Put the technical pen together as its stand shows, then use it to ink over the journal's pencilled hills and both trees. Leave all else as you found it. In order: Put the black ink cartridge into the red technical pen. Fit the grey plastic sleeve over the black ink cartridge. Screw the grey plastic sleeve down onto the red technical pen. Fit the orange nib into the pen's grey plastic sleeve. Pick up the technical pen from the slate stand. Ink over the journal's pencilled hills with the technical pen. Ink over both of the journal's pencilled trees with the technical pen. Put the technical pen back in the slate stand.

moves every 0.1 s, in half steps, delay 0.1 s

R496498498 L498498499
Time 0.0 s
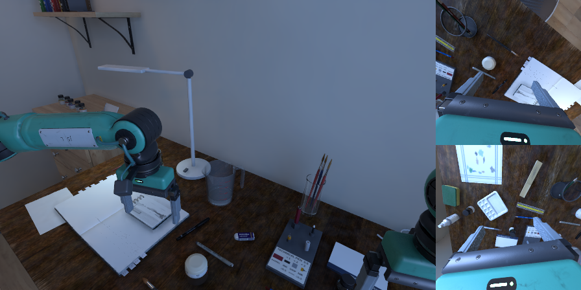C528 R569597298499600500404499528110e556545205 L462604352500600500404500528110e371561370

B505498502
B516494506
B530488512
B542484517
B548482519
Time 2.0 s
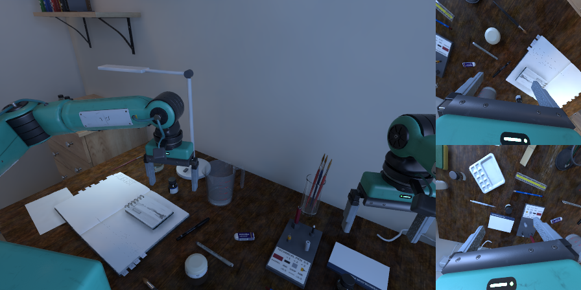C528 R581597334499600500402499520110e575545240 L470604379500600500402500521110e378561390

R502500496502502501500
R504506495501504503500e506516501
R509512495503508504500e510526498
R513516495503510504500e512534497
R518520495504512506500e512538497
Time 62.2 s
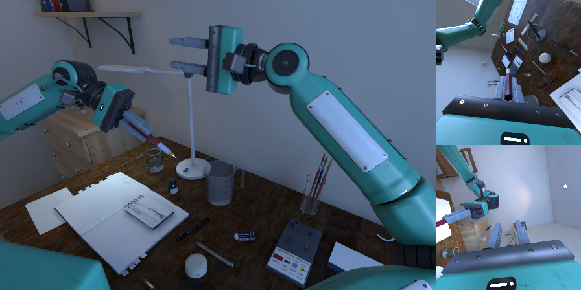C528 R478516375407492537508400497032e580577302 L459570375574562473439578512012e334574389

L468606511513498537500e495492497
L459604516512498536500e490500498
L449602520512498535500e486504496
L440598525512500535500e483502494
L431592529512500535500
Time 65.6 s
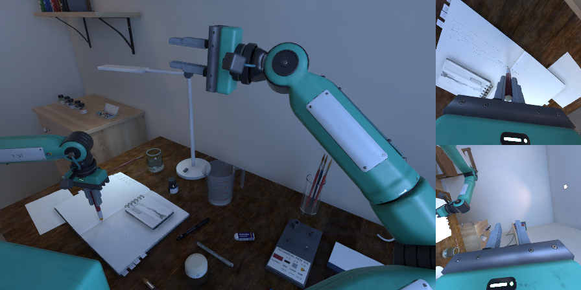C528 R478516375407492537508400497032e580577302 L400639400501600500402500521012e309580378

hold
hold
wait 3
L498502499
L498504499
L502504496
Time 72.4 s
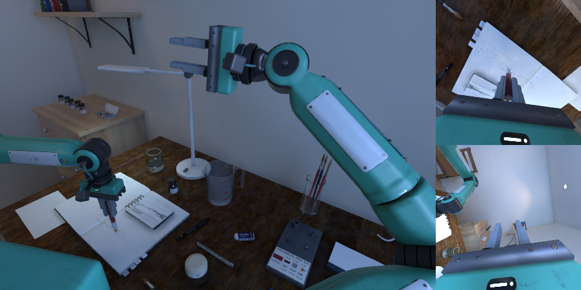C528 R478516375407492537508400497032e580577302 L418637386500600501402500521012e324579386

hold
hold
L501506498
L501512498
L504510497
L504504495
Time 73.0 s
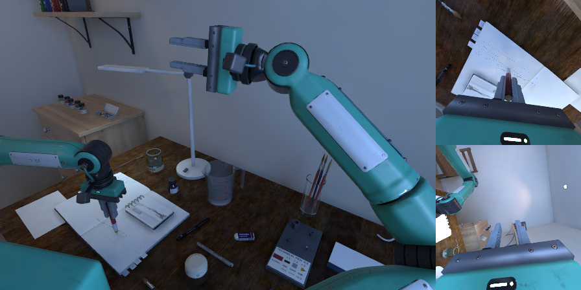C528 R478516375407492537508400497032e580577302 L418639386500600501402500521012e325580386

L507504494
L510504494
L512504493
L514504493
L513504495
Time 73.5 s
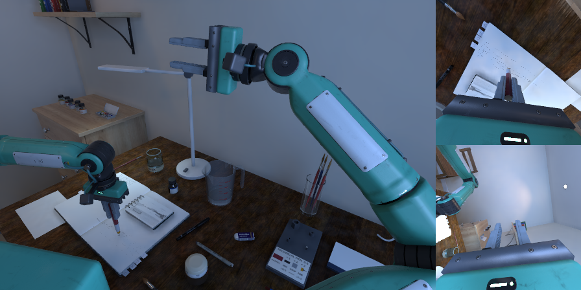C528 R478516375407492537508400497032e580577302 L421639385500600501402499521012e328580387

L512504497
L513504495
L514502493
L512502493
L511504492
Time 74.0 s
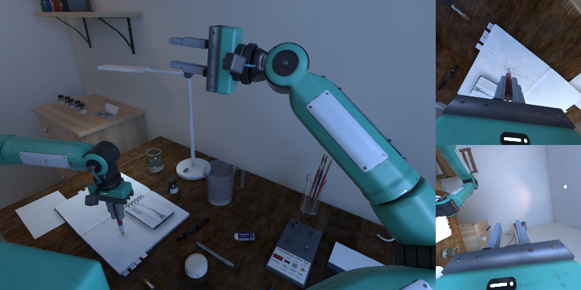C528 R478516375407492537508400497032e580577302 L425639384500600501402499521012e332580389

L510504489
L509502486
L509502486e510496502
L508504488
L508502488
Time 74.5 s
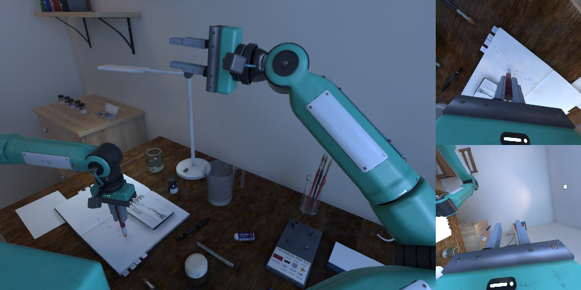C528 R478516375407492537508400497032e580578302 L427639382500600501402499521012e335579389

L509502486
L509504486
L508504488
L508502488
L509502486
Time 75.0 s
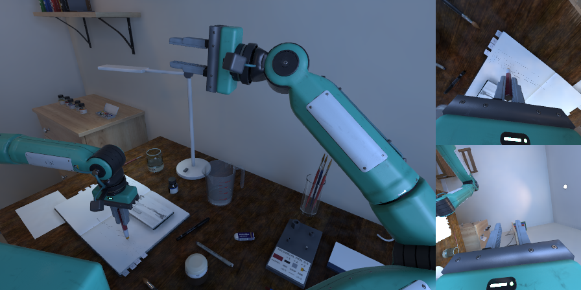C528 R478516375407492537508400497032e580578302 L430639379500600501402499521012e337579390

L510504489
L511502492
L512502493
L513502495
L513502495
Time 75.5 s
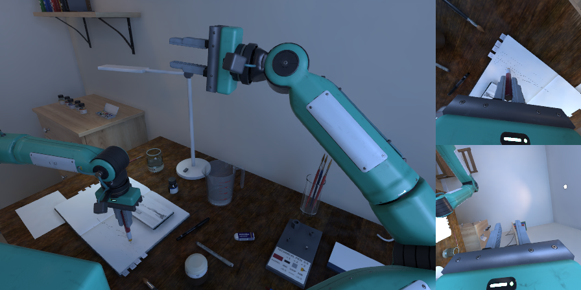C528 R478516375407492537508400497032e580578302 L433639377500600501402499521012e341579391

L511502496
L511502496
L509502495
L506502496
L504502497
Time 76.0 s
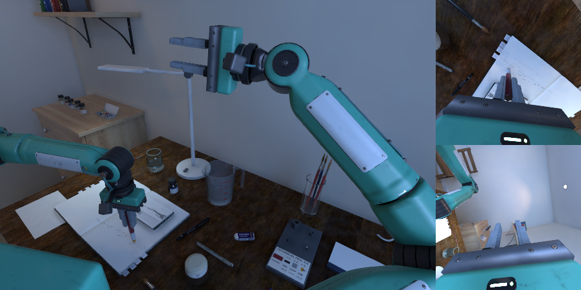C528 R478516375407492537508400497032e580578302 L436639377500600501402499521012e344579392

L503498499
L499494502
L489490508
L477488516
L460492530
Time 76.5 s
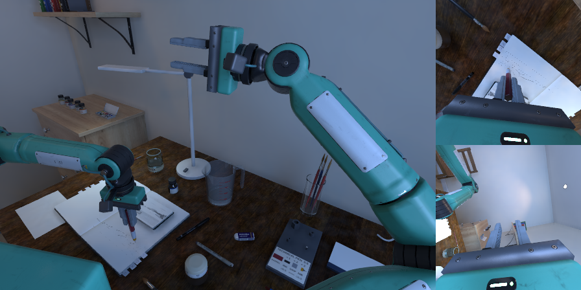C528 R478516375407492537508400497032e580578302 L434637379500600501402500521012e342579391

L448496540
L452498537
L467500524
L484500510
hold
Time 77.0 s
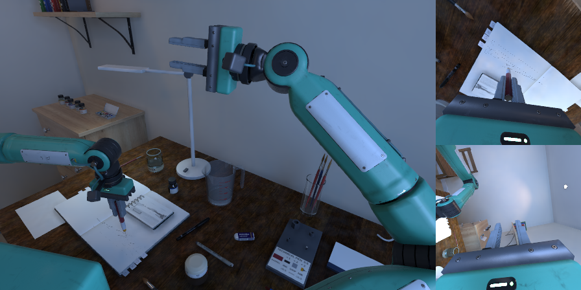C528 R478516375407492537508400497032e580578302 L425637386500600501402500521012e331580388

L500498500
hold
L498500499
L498506499
L498512499
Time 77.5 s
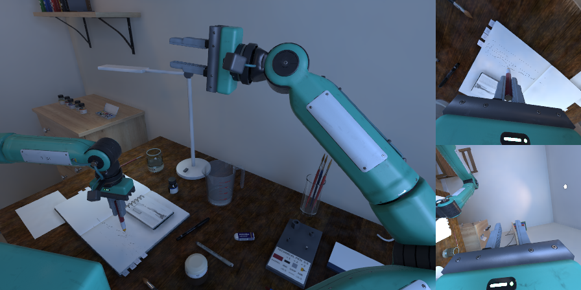C528 R478516375407492537508400497032e580578302 L425638386500600501402500521012e331580388

L502510496
L507504494
L510502494
L510502494
L511502494
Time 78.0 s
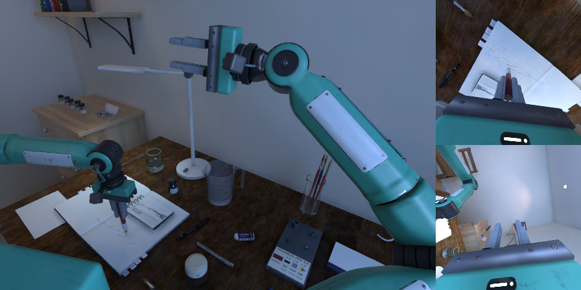C528 R478516375407492537508400497032e580578302 L426639386500600501402500521012e333580389

L511502494
L511502494
L512502493
L512502493
L509502491
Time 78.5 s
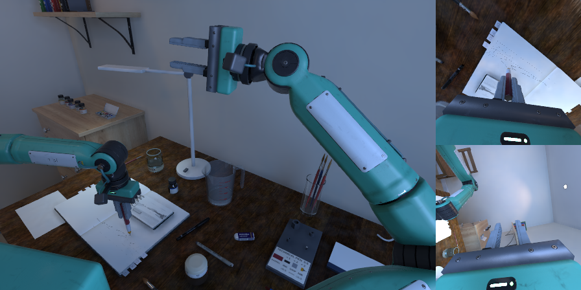C528 R478516375407492537508400497032e580578302 L430639385500600501402500521012e337580390

L506502487
L504502486
L505502485
L503502484
L505502485498500499500e508496502
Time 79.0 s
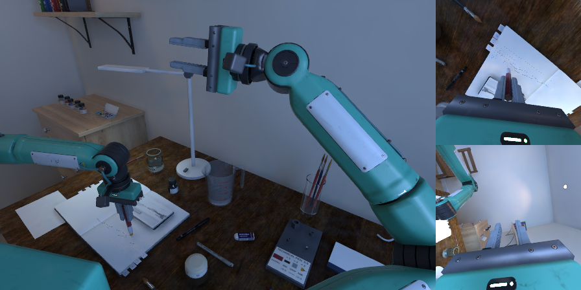C528 R478516375407492537508400497032e580578302 L431639382500600501402500521012e339580391

L509502486
L509502486
L509502486
L508502488
L509502486
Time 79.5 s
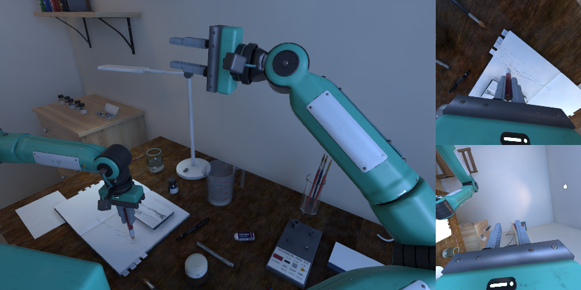C528 R478516375407492537508400497032e580578302 L434639380500600501402500521012e342579391

L507502486
L507502486
L507502486
L507502486
L509502486
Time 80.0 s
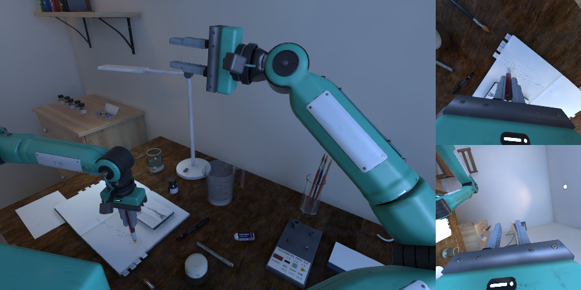C528 R478516375407492537508400497032e580578302 L436639377500600501402500521012e344579392

L508502488
L507502490
L507502490
L506502492
L503502493
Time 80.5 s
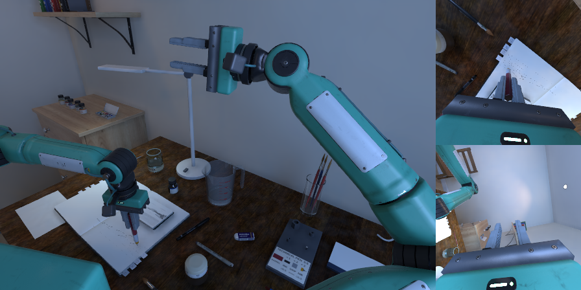C528 R478516375407492537508400497032e580578302 L438639375500600501402500521012e347579392

L502498496
L499492497
L491488491
L483488485
L478494481
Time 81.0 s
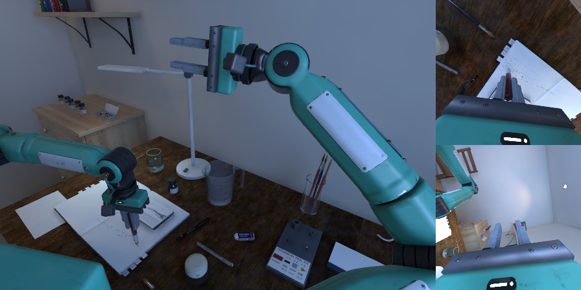C528 R478516375407492537508400497032e580578302 L437637373500600501402500521012e346579392

L477498483
L485500489
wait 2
L499498497
hold
L497498496
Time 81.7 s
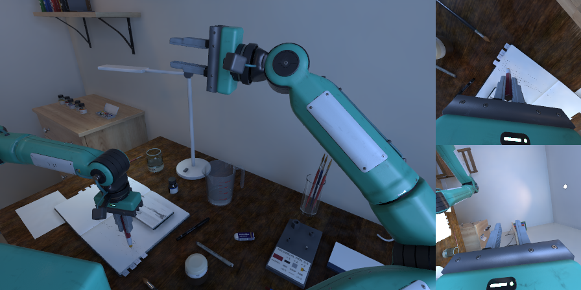C528 R478516375407492537508400497032e580578302 L435637371500600500402500521012e344579392

hold
hold
hold
L496508498
L498514499
L499510502
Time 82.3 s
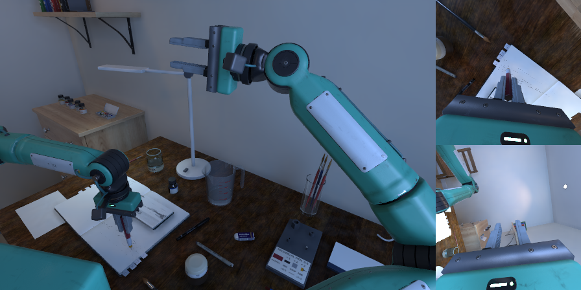C528 R478516375407492537508400497032e580578302 L434638371500600500402500521012e344580392

L502502505
L503504508
L505504509
L507504508
L507502508
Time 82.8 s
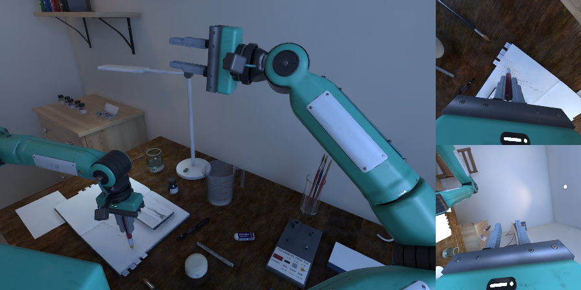C528 R478516375407492537508400497032e580578302 L435639372500600500402500521012e345580392

L510502507
L511502505
L511502505
L511502505
L509502504
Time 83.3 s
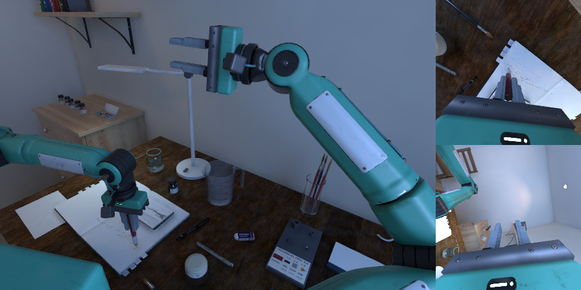C528 R478516375407492537508400497032e580578302 L438639374500600500402500521012e347580392

L509502504
L508502506
L506502505
L505502504
L505502504501500498500
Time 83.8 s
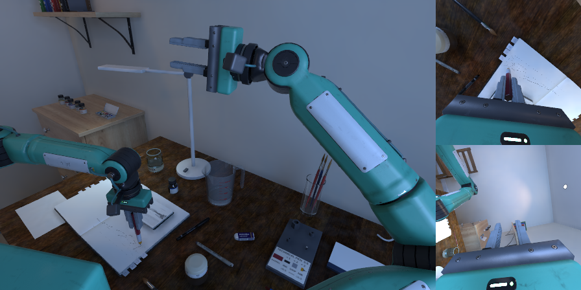C528 R478516375407492537508400497032e580578302 L441639376500600500402500521012e349580393

L501502498
L495502491
L493502486
L492502485
L493502486
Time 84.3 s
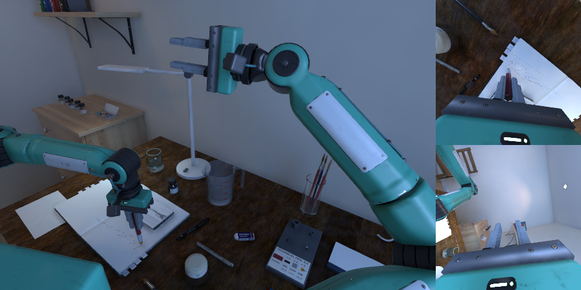C528 R478516375407492537508400497032e580578302 L441639374501600501402501521012e349580393

L493502488
L492502485
L492502485
L492502485
L491504487
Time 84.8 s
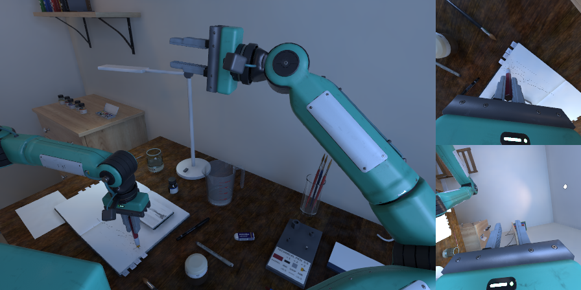C528 R478516375407492537508400497032e580578302 L439639371501600501402501521012e348580393

L488504488
L488504488
L489504490
L489504490
L490504493
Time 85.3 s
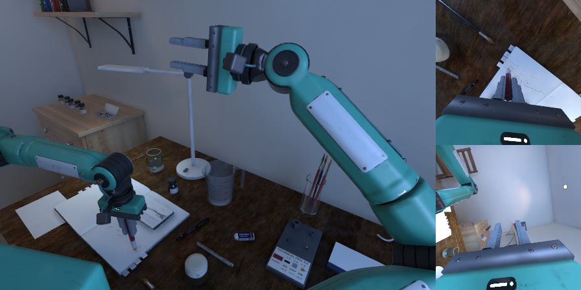C528 R478516375407492537508400497032e580578302 L437639369501600501402501521012e347580392

L491502496
L495498497
L496494498
L498490499
L498490499
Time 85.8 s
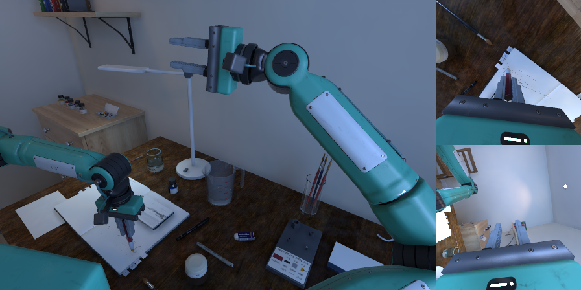C528 R478516375407492537508400497032e580578302 L436638369501600500402500521012e346580392

hold
L498496499
hold
hold
L496506498
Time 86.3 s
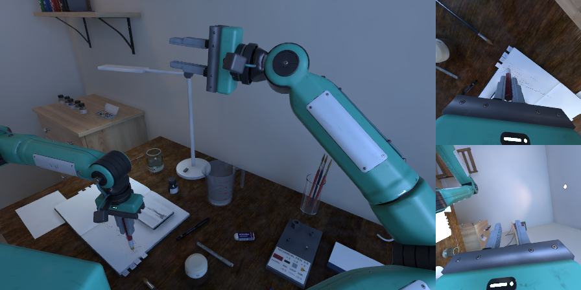C528 R478516375407492537508400497032e580578302 L436637369501600500402500521012e346579392

L498514499
L500512500
L503504504
L504502506
L505502509
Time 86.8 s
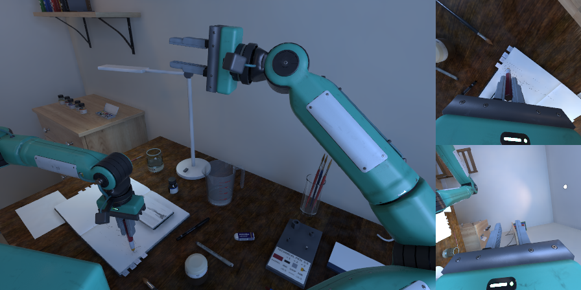C528 R478516375407492537508400497032e580578302 L437639370500600500402500521012e347580392

L505502509
L506502507
L508502506
L508502506
L510502507
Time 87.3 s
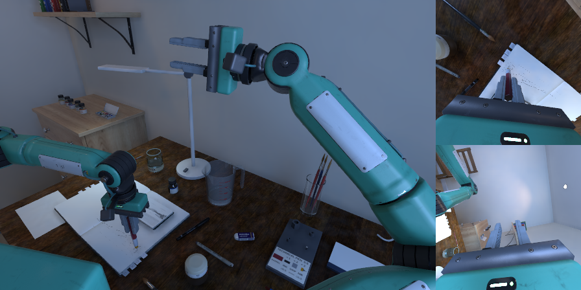C528 R478516375407492537508400497032e580578302 L439639372500600500402500521012e348581393

L511502505
L509502504
L509502504
L509502504
L508502506
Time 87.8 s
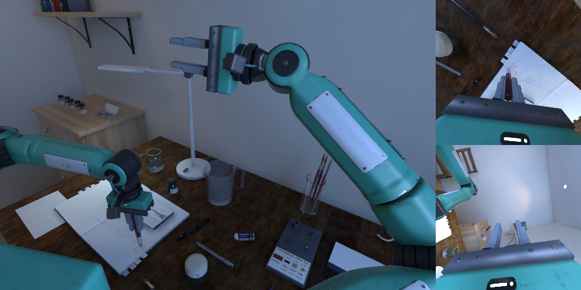C528 R478516375407492537508400497032e580578302 L442639373500600500402500521012e351581393

L508502506
L507502503
L505502503
L505502503
L499502497
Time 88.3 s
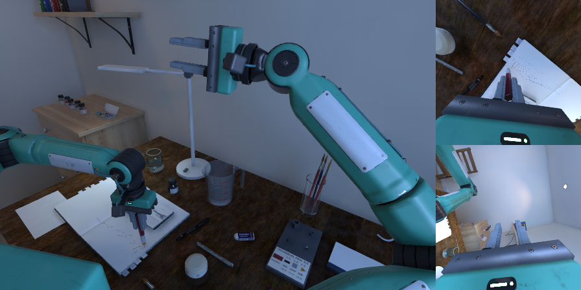C528 R478516375407492537508400497032e580578302 L444639375500600500402500521012e353581393

L495502491
L493502488
L492502485
L492502485
L491502487
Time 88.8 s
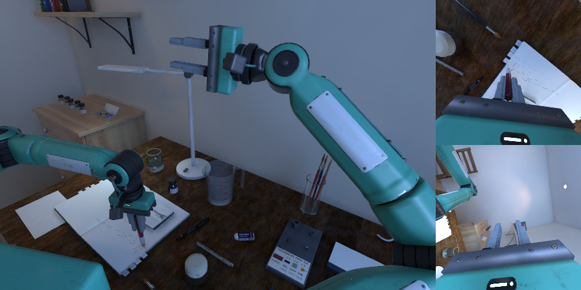C528 R478516375407492537508400497032e580578302 L443639372501600501402501521012e352581393

L490502489
L489502486
L489502486e498496499
L489502486
L488502488
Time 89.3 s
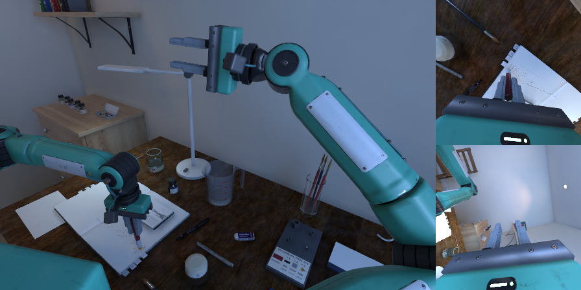C528 R478516375407492537508400497032e580578302 L441639370501600501402501521012e351580393

L488502488
L488502488
L490502489
L489502490
L490504493
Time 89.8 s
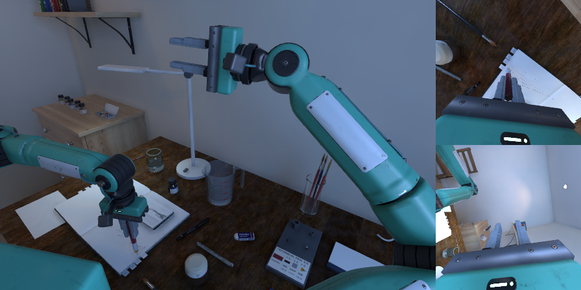C528 R478516375407492537508400497032e580578302 L439639367501600501402501521012e349580393

L491504496
L492502498
L494498499
L497494501
L509488509
